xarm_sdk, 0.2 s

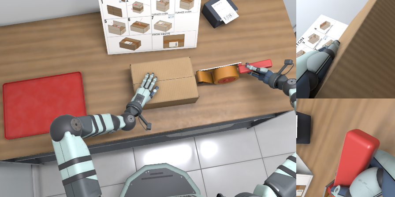R 602 -412 116, 54 84 -10, 35 -33 -88, 15, tips 12 22 104, 19 47 105, 4 51 105, -10 46 102. L 542 24 56, 38 -21 -90, -77 46 -43, 25, tips 44 -88 62, 22 -121 81, 4 -129 85, -15 -122 82. Base. Camera 213 64 1222, 25 -3 -97, -11 -99 1
right.set_servo_cartesian([602.3, -411.9, 115.9, -96.4, -28.3, -29.6])
right.set_gripper_position(154)
right.move_thumb(11.8, 21.9, 103.7)
right.move_index(19.2, 47.3, 104.9)
right.move_middle(3.9, 50.9, 105.5)
right.move_ring(-9.9, 45.8, 102.4)
left.set_servo_cartesian([541.6, 24.3, 56.2, -154.2, 0.6, -120.7])
left.set_gripper_position(260)
left.move_thumb(44.1, -87.6, 62.1)
left.move_index(22.4, -120.5, 81.1)
left.move_middle(3.7, -129.2, 85.4)
left.move_ring(-14.9, -122.2, 81.7)
base.move(0.0, 0.0, 0.0)

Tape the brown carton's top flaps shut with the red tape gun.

right.set_servo_cartesian([602.6, -401.8, 112.6, -96.6, -27.2, -29.3])
right.set_gripper_position(1)
right.move_thumb(15.8, 48.8, 93.7)
right.move_index(16.5, 30.5, 96.9)
right.move_middle(4.4, 36.8, 99.3)
right.move_ring(-9.6, 41.0, 100.7)
left.set_servo_cartesian([538.7, 28.2, 44.0, -156.8, 0.9, -120.9])
left.set_gripper_position(102)
left.move_thumb(44.1, -86.6, 63.2)
left.move_index(21.7, -114.2, 87.9)
left.move_middle(3.7, -120.2, 94.4)
left.move_ring(-14.9, -119.2, 84.7)
base.move(-0.1, -0.1, 0.0)
